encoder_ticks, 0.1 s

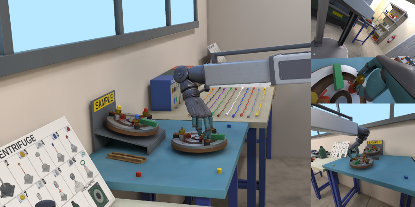R joints 17 84 222 21 -114 -143, 635 -130 924, 1 0 -100, -63 77 0, 28, tips 13 26 122, 24 69 123, 6 69 123, -8 31 78, -18 32 71. Torso joints 700. Base. Camera 369 1379 1369, 28 -94 -21, -96 -27 -4
2244,3001,222,2292,751,420,28,13,26,122,24,69,123,6,69,123,-8,31,78,-18,32,71,700,0,0,2048

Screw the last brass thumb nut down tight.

2244,3001,222,2293,748,419,27,15,26,122,24,65,122,6,68,123,-8,30,77,-17,32,71,700,0,0,2048
